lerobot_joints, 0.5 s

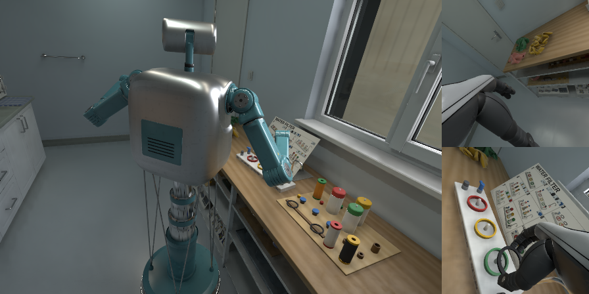R joints -14 36 11 121 29 -69 15, 370 -381 137, -1 0 -100, 100 -7 -1, 53, tips 15 12 124, 24 79 125, 7 80 125. L joints -22 47 46 125 62 -83 1, 329 482 281, 0 0 -100, -100 0 0, 96, tips 15 12 123, 21 -106 124, 4 -106 125. Torso joints 428. Base. Camera -800 -471 741, 85 31 -43, 38 -92 8
{"right_j1.pos": -14.4, "right_j2.pos": 35.6, "right_j3.pos": 10.5, "right_j4.pos": 121.2, "right_j5.pos": 29.0, "right_j6.pos": -68.7, "right_j7.pos": 15.0, "right_grip.pos": 55, "right_thumb_x.pos": 15.2, "right_thumb_y.pos": 11.8, "right_thumb_z.pos": 124.3, "right_index_x.pos": 24.1, "right_index_y.pos": 79.4, "right_index_z.pos": 125.0, "right_middle_x.pos": 6.6, "right_middle_y.pos": 80.1, "right_middle_z.pos": 125.2, "left_j1.pos": -21.8, "left_j2.pos": 47.3, "left_j3.pos": 45.8, "left_j4.pos": 124.6, "left_j5.pos": 61.6, "left_j6.pos": -83.3, "left_j7.pos": 0.9, "left_grip.pos": 100, "left_thumb_x.pos": 15.1, "left_thumb_y.pos": 12.0, "left_thumb_z.pos": 123.1, "left_index_x.pos": 21.2, "left_index_y.pos": -105.6, "left_index_z.pos": 124.2, "left_middle_x.pos": 4.1, "left_middle_y.pos": -106.2, "left_middle_z.pos": 125.3, "t1.pos": 428.1, "forward.pos": 0.0, "left.pos": 0.0, "turn_left.pos": 0.0}

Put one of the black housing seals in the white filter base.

{"right_j1.pos": 4.5, "right_j2.pos": 25.3, "right_j3.pos": -6.8, "right_j4.pos": 104.1, "right_j5.pos": 15.1, "right_j6.pos": -66.3, "right_j7.pos": 17.4, "right_grip.pos": 40, "right_thumb_x.pos": 15.5, "right_thumb_y.pos": 20.2, "right_thumb_z.pos": 123.6, "right_index_x.pos": 23.7, "right_index_y.pos": 75.6, "right_index_z.pos": 124.6, "right_middle_x.pos": 6.5, "right_middle_y.pos": 76.0, "right_middle_z.pos": 124.5, "left_j1.pos": -21.9, "left_j2.pos": 47.2, "left_j3.pos": 45.9, "left_j4.pos": 124.6, "left_j5.pos": 61.7, "left_j6.pos": -83.3, "left_j7.pos": 0.8, "left_grip.pos": 100, "left_thumb_x.pos": 15.1, "left_thumb_y.pos": 12.0, "left_thumb_z.pos": 123.1, "left_index_x.pos": 21.2, "left_index_y.pos": -105.6, "left_index_z.pos": 124.2, "left_middle_x.pos": 4.1, "left_middle_y.pos": -106.2, "left_middle_z.pos": 125.3, "t1.pos": 428.1, "forward.pos": -0.1, "left.pos": -0.1, "turn_left.pos": 0.0}
